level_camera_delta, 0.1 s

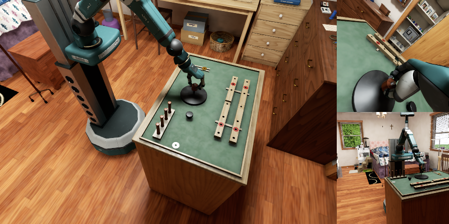R 133 681 696, 0 100 -1, 91 -1 -41, 23, tips 15 28 124, 24 66 125, 6 65 125. Base. Camera 767, -1 79 61, 100 1 0

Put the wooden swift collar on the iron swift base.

R500522500500500500485t502519494i499490497m500491496
